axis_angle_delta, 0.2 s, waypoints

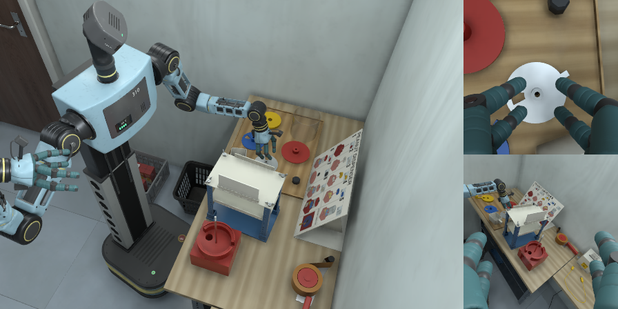R 247 -332 622, 51 75 -41, 85 -41 33, 112, tips 19 -66 131, 19 66 131, -19 66 131, -19 -66 131. L 457 407 87, 36 -4 -93, 16 -98 10, 30, tips 19 23 131, 19 -23 131, -19 -24 131, -19 24 131. Base. Camera 938 -624 1480, -34 52 -78, 83 56 2

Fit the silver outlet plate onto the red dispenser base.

right position: 0.0 -0.1 0.0; rotation: 0.68 0.52 0.51 0.5; thumb: 0.0 0.0 0.0; ring: 0.0 0.0 0.0
left position: -0.1 0.2 0.3; rotation: -0.21 -0.25 -0.94 20.9; gripper: 3.0; thumb: 0.0 0.0 0.0; index: 0.0 0.0 0.0; middle: 0.0 0.0 0.0; ring: 0.0 0.0 0.0
base: 0.0 0.1 0.0
